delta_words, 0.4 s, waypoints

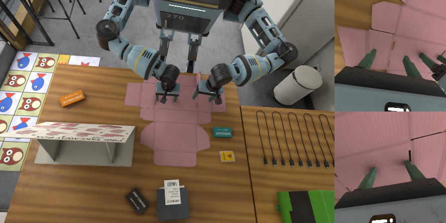R 63 874 470, 0 100 -1, -100 0 3, 80. L 242 827 456, -13 99 1, -99 -13 6, 75. Base. Camera 889, 7 91 41, 100 -8 0

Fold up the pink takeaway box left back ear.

R down 10 away 1 tipaway 0 open 1 L right 28 down 39 near 74 ccw 1 tipright 4
